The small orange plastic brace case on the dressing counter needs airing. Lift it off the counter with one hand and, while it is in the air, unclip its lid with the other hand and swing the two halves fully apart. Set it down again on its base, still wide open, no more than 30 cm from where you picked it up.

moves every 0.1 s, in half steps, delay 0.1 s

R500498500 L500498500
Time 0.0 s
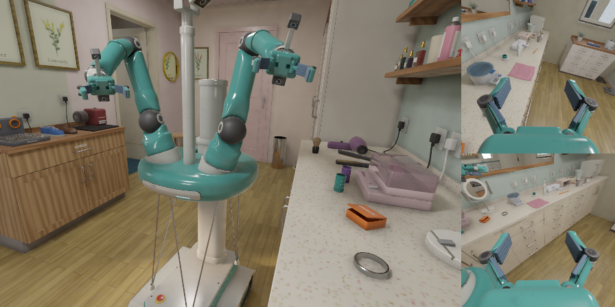C515 R414501421556522420418504443096e387454531 L527485375484522404402486513096e518453498

L504504500503496501500
L512516496508490503500
L522526496513482504500
L531536496519474506500
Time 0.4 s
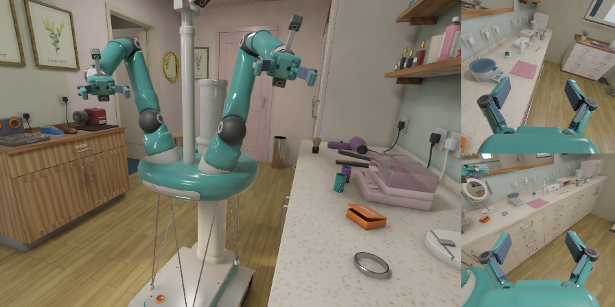C515 R414501421556522420418504443096e387454530 L528487374488525404402484508096e519453498

L537538497519470506500
L538538499518468504500
L538536504517466503500
L538534505515466504500
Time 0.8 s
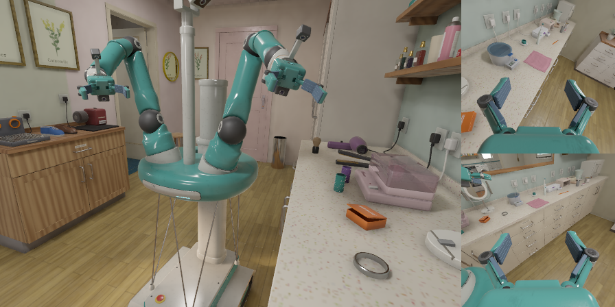C515 R414501421556522420418504443096e387454530 L536496374508538408403480484096e522454496

L538534505513466504500
L539534503513466503500
L539536503513464503500
L538536504513464503500
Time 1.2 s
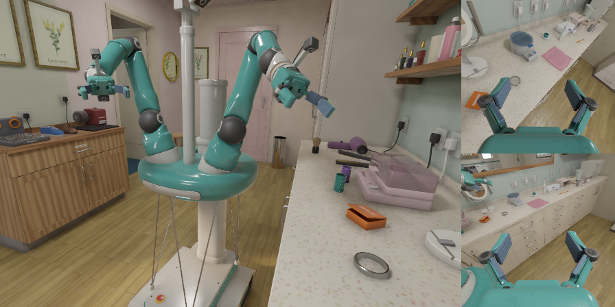C515 R414501421556522420418504443096e387454530 L544503375529547417411481459096e526454493

L535538503513464503500
L533540504512464501500
L533544504510466502500
L531544504509464500500
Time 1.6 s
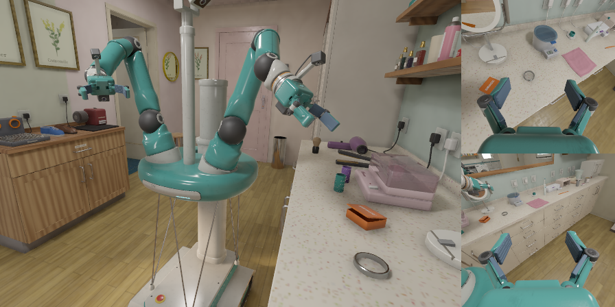C515 R414501421556522420418504443096e387454530 L552512375548554431425484435096e529453483

L531544504510464497500
L529544504510464497500
L528544506507464496500
L526542507504464496500
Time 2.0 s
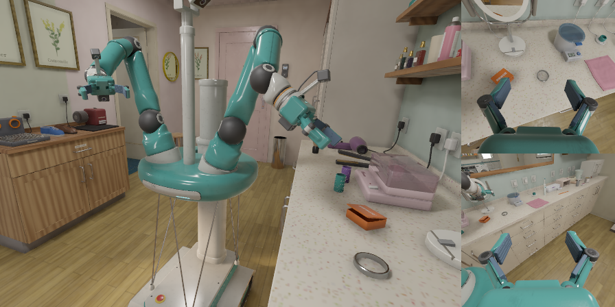C515 R414501421556522420418504443096e387454530 L558522376564558450445490417096e529453470

L528542506504464494500
L528542506504464494500
L526542507504464494500
L527542509504464494500
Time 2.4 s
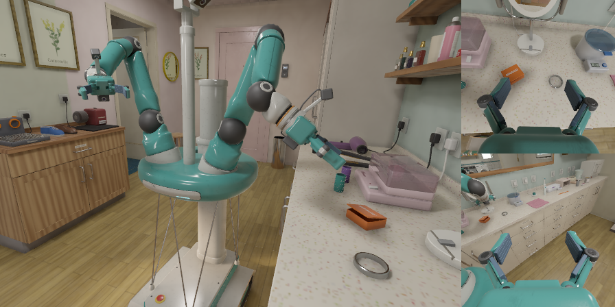C515 R414501421556522420418504444096e387454531 L564532378577556471468494405096e529456454

L527546509504464494500
L525548510504464496500
L524552513504464496500
L525552514504464494500
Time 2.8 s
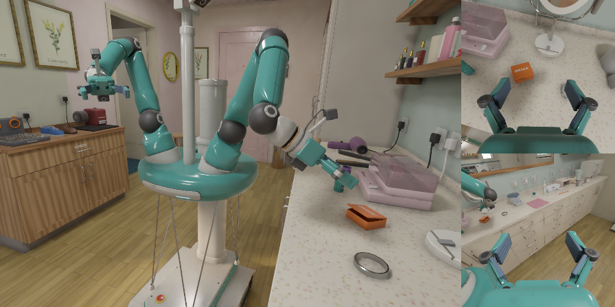C515 R414501421556522420418504444096e387454531 L570542380584553494495497400096e530462438

L522554518504464494500
L519556520504464494500
L514550520504470494500
L510538515502478495500
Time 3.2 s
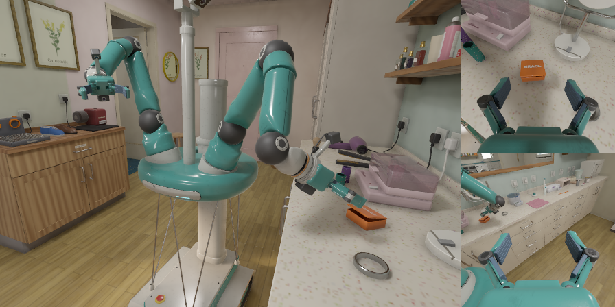C515 R414501421556522420418504443096e387454530 L574554383585549518521500402096e531473424

L507522510501486497500
L503506505501494497500
hold
hold
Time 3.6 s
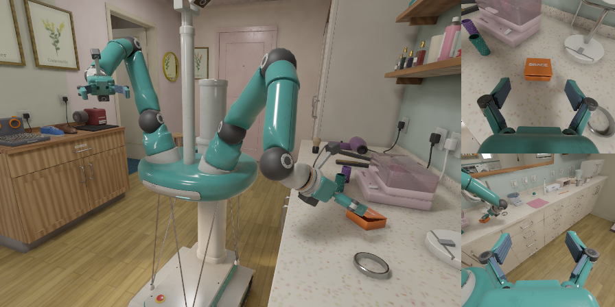C515 R414501421556522420418504443096e387454530 L575559385585547526530500404096e532478418

L500498500
hold
hold
L501496502
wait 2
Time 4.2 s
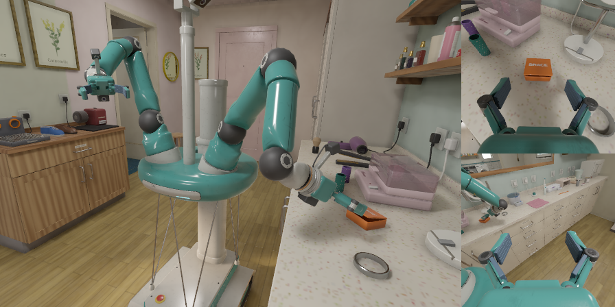C515 R414501421556522420418504443096e387454530 L575558385585547526529500404096e532478419

L502500499
L508510503
L516524505
L525536510
L533540513
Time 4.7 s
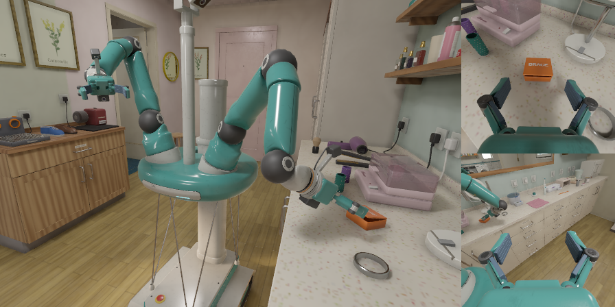C515 R414501421556522420418504443096e387454530 L577561386585547526529500404096e533480418

L535536512
L531528509
L527522509
L521516507
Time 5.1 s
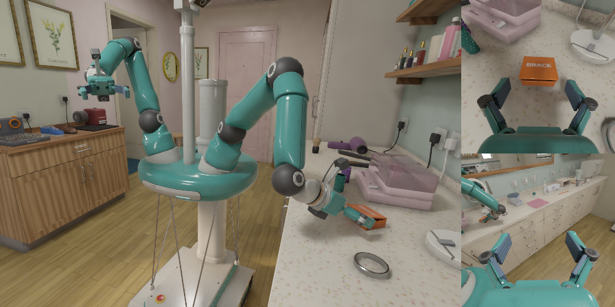C515 R414501421556522420418504443096e387454530 L584569388585547526529500404096e537484416

L513506504
L505500502
hold
hold
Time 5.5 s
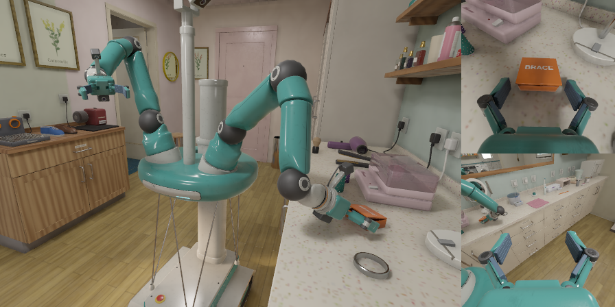C515 R414501421556522420418504443096e387454530 L587572389585547526529500404096e539486416

L498500501500500500492
L500500500500500500460
L500500500500500500460
L500500500500500500460
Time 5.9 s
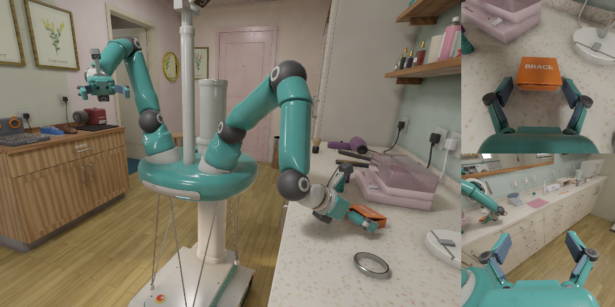C515 R414501421556522420418504443096e387454530 L587572389585547526529500404083e539486416

L501498502500500500460
L501498502501500502490
L500498500500500500490
L500496500500500500490
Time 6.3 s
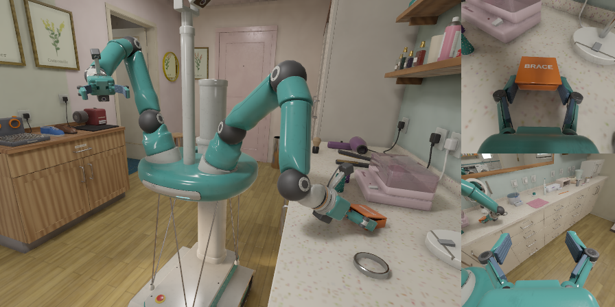C515 R414501421556522420418504443096e387454530 L587572389584547526529500404071e539486416

L500484500
L500468500
L493442499500504500500
L480420496501508502500
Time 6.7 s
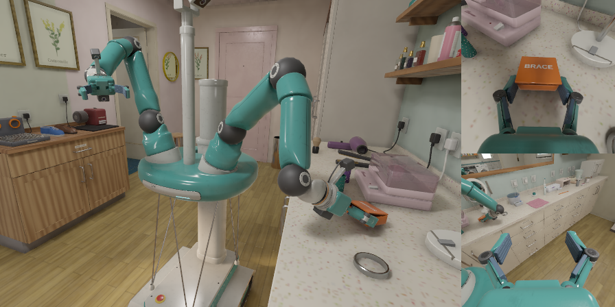C515 R414501421556522420418504443096e387454530 L587568389585547526529500404071e538484417

L453420495502516504500
L428432494504524503500
L414448498505532502500
L410460503506534504500
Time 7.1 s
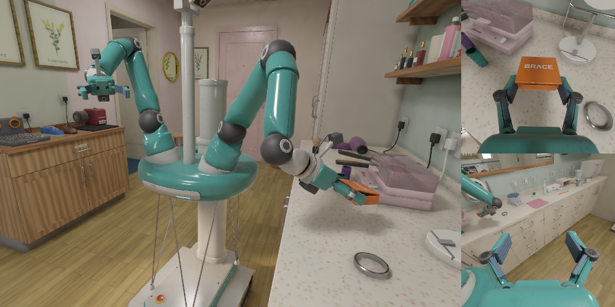C515 R414501421556522420418504443096e387454530 L575552387587548514515502401071e533472426

R507502496500494504500 L409470505506536504500
R514508488497486508500 L407476506506536504500
R521516479497480513500 L404482505506536504500
R526520471496476515500 L403486506504534504500
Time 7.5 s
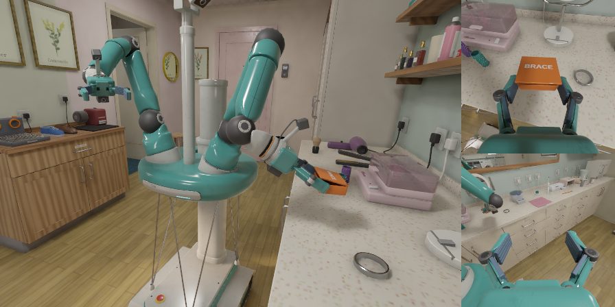C515 R416503419560524424421500438096e386454527 L555546389586550493488507401071e526463434

R529520472497472517500 L400488505504534504500
R530520474497472517500 L397492504506536504500
R529520472496472518500 L395494505506536504500
R528522470496472518500 L394496506506534504500
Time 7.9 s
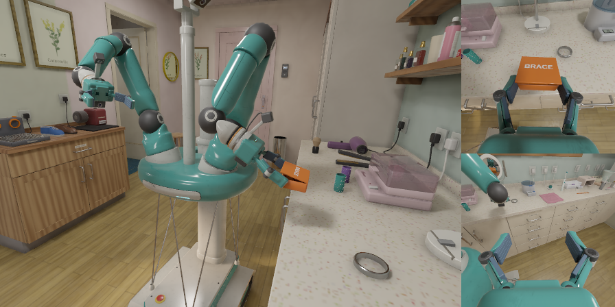C515 R422508413571531436436490424096e383454514 L534544390580553473462510408071e520459439

R529520472497472517500 L392498507506534504500
R529520472497474517500 L392498507505536502500
R529520472495474516500 L393498509504536503500
R527522473495472516500 L395498510504536503500
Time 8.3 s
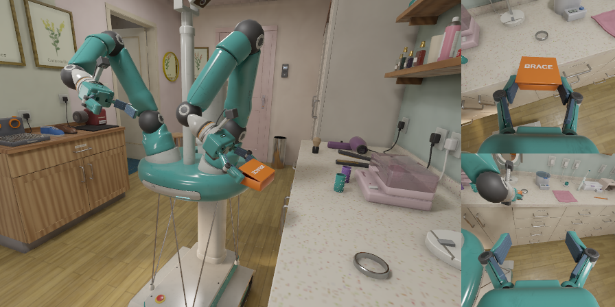C515 R428512406578539451455480413096e381456500 L511544391570555455440512421071e512457440

R527520473497472517500 L398498511504536503500
R529520472497474517500 L398500511502538504500
R529520472496474518500 L398500511500538504500
R529522472496472518500 L399500512500538504500
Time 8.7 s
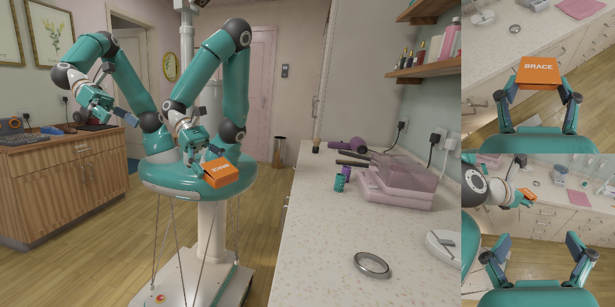C515 R434518400581548466477474406096e382459487 L489544393555557439421512440071e503456442

R527520473497472517500 L398502515500536504500
R527520473496474515500 L398502520500536504500
R527520473495474516500 L402502524500536504500
R527520473496474518500 L412502526501534502500
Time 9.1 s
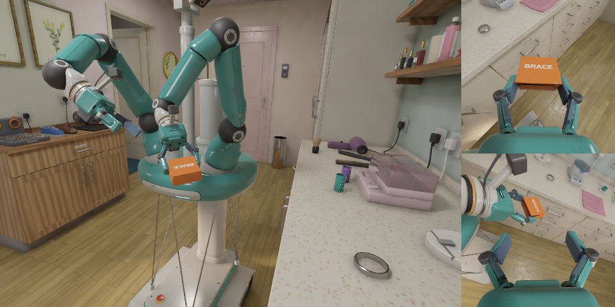C515 R439523394580557481500469405096e386463474 L468544397535558427408510463071e494455445

R522516478498478514500 L433502522501526502500
R516512483498484510500 L456500515501516502500
R510506493498492505500 L479498508501508502500
L493498504
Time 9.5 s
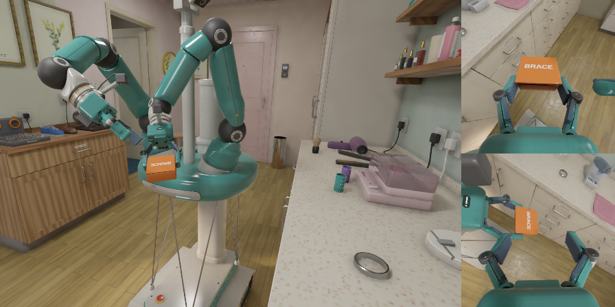C515 R444526389576565492517469407096e391468463 L456545401523559422403509479071e488454449

hold
hold
hold
hold
R500494500
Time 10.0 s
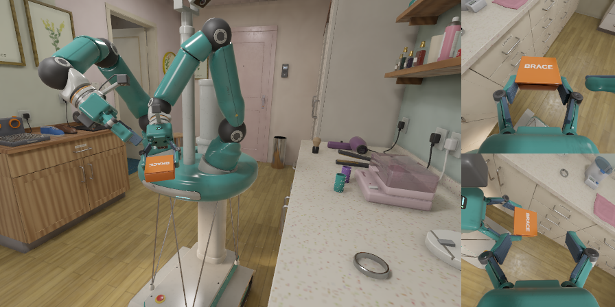C515 R444526390576565492517468407096e392468463 L455545401522559422403509479071e488454449

R500492500
hold
hold
hold
R514502506
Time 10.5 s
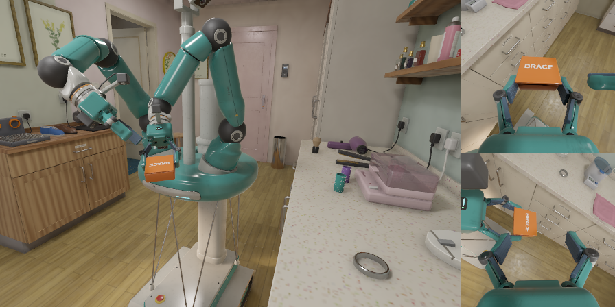C515 R444526389576565492517468407096e392468463 L455545401522559422403509479071e488454449

R531508509
R550514515
R561518519
R555522517
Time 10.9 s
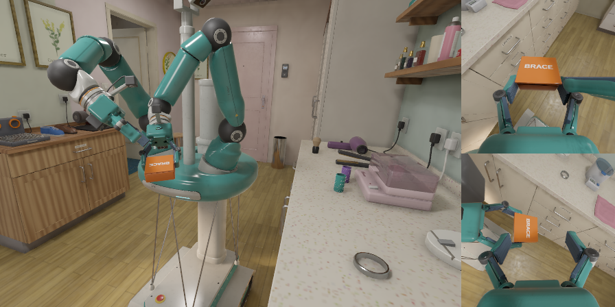C515 R450528391576565492517468407096e394468463 L455545401522559422403509479071e488454449

R542526513
R530528505
R521522498
R513500487
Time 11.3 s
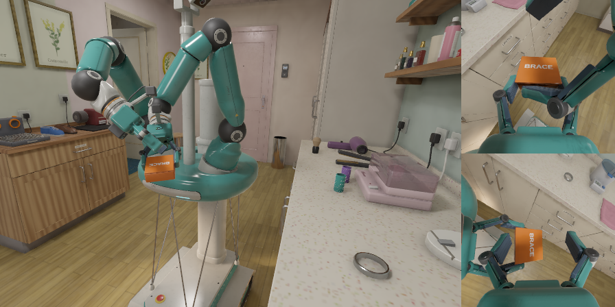C515 R459534394576565492517468407096e398467462 L455545401522559422403509479071e488454449

R507476474
R504460462 L500498504
R505458453 L498498510
R510466448 L496498515
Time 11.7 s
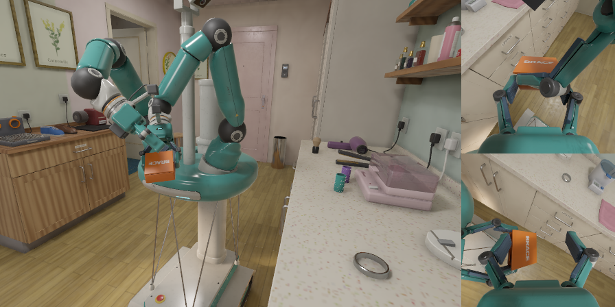C515 R461531389576565493517469407096e400469459 L455545401522559423403509479071e488455449

R511480445499500498500 L497502517
R513498449 L499504516
R511512454 L498504514
R509516469 L498502514
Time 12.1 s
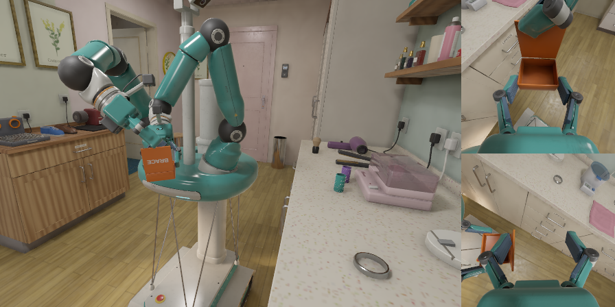C515 R463527378576565493517469407096e404477451 L455546404522559422403509479071e486454450

R504514482 L499500512
R496502496
R487488502
R478474509
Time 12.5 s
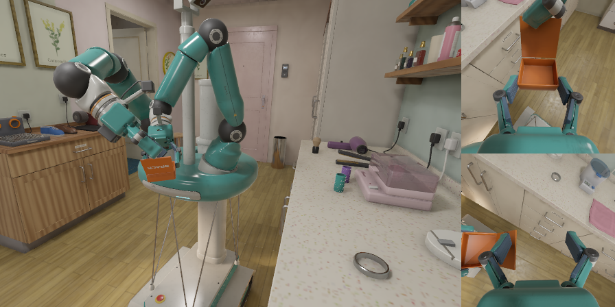C515 R464530373576564493517469407096e406481447 L454547406522560423403509479071e485454451

R470468513
R472472512
R482480509
hold
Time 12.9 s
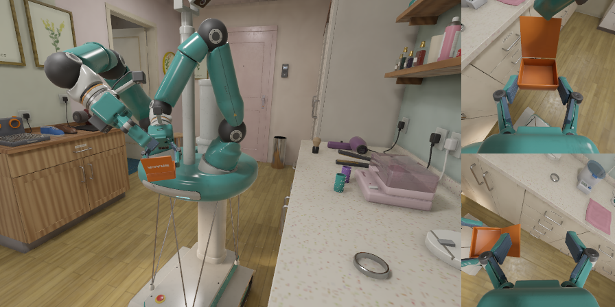C515 R459524375576564492517468407096e403478450 L454547406522559422403509479071e485454451

R499494503
hold
hold
R488496499 L514496493500494500500
R474494497 L533496486499488498500
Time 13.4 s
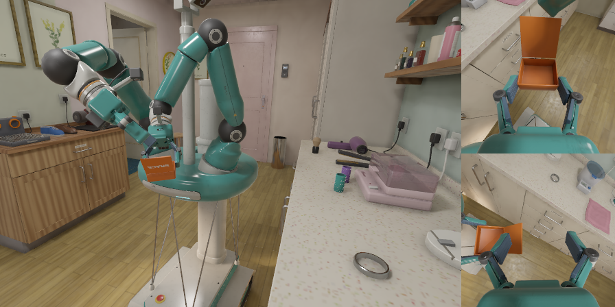C515 R458523375576564492517468407096e402478451 L454547406522559422403509479071e485454451

R455490496 L559498475501478497500
R439488495 L580498467501468497500
R432488494 L593496467501462497500
R432488494 L598496473500462496500
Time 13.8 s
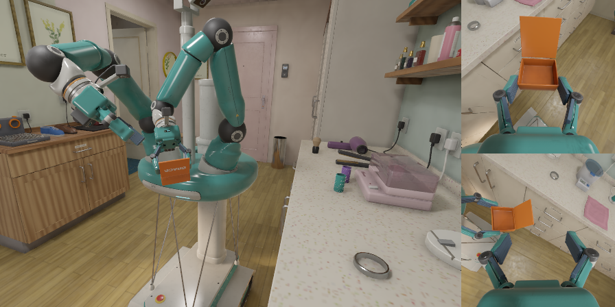C515 R449522374576564492517468407096e398478451 L466547401534559427407510465071e490455447

R434488493 L601496479501462493500
R436488494 L605498481501460493500
R451490496 L606498483500460496500
R467492496 L605498486500460496500
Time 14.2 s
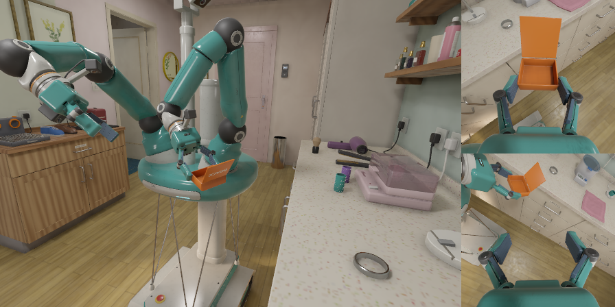C515 R435520373576564492517468407096e392482449 L487546396555558441421514440071e499456441

R484496499 L608498488498460496500
L610502488496462497500
L613502488494462496500
L614502490494462496500
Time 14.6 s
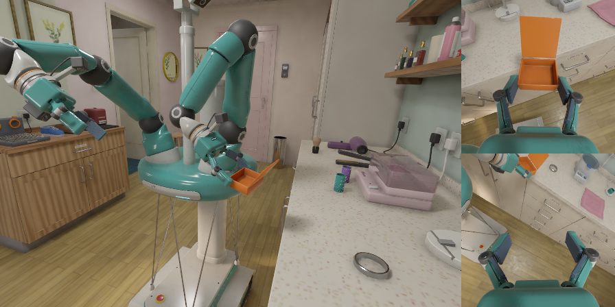C515 R430519372576564492517468407096e391483449 L510547392571557459442515420071e509458438

L614500490493464495500
R501496502 L613502493493464495500
L614504495493464495500
L614504495491464496500
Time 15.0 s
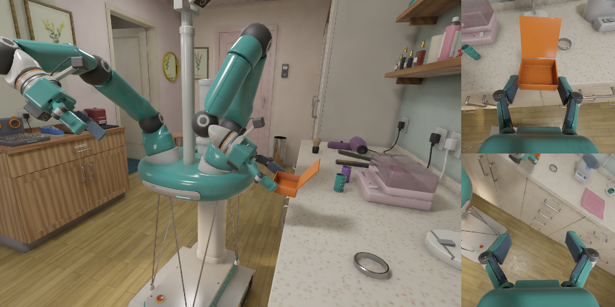C515 R430519372576564492517468407096e391483449 L534548390582553477466512407071e518460435

L609508495493462495500
L606510494493462495500
L604516493493462495500
L602520494493464495500
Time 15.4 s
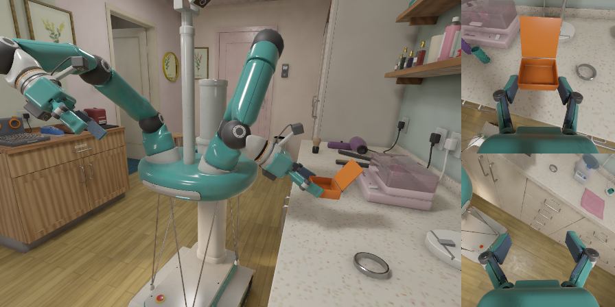C515 R430519372576564492517468407096e391483449 L558550389587550499494508400071e526465431

L601526496493464495500
L596532499493466495500
L580542503494474496500
L558550504496482497500
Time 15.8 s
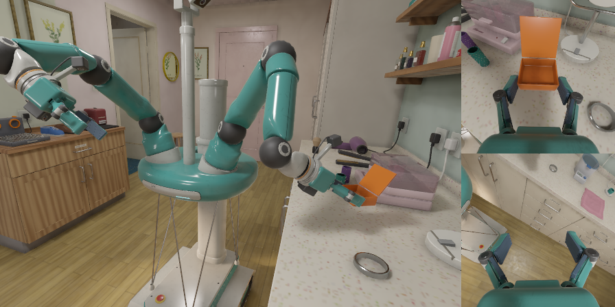C515 R430519372576564492517468407096e391483449 L579556388586547520521503402071e534474424

L530556505496492497500
L508554503497498499500
L498540501
L498524501
